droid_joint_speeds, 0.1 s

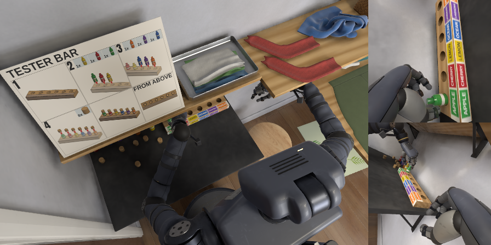R joints 1 52 6 81 118 -74 -73, 469 -386 73, 16 50 -85, 52 69 50, 10, tips 15 29 124, 15 65 125, 6 43 74, -10 40 66, -21 39 60. L joints 29 12 -44 107 5 -75 -16, 564 32 76, 48 32 -82, -58 81 -2, 22, tips 15 -21 124, 15 -73 125, 6 -44 74, -10 -40 66, -21 -39 60. Torso joints 671. Base. Camera 98 219 1085, 38 -20 -90, -47 -88 0

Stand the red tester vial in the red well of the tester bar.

[-0.01, 0.01, 0.01, 0.02, 0.01, 0.00, 0.02, 0.89, 0.000, 0.000, 0.000, 0.000, 0.000, 0.000, 0.000, 0.000, 0.000, 0.000, 0.000, 0.000, 0.000, 0.000, 0.000, -0.05, 0.05, 0.00, 0.40, -0.01, -0.33, 0.04, 0.77, 0.000, 0.000, 0.000, 0.000, 0.000, 0.000, 0.000, 0.000, 0.000, 0.000, 0.000, 0.000, 0.000, 0.000, 0.000, -0.009, 0.000, 0.000, 0.00]
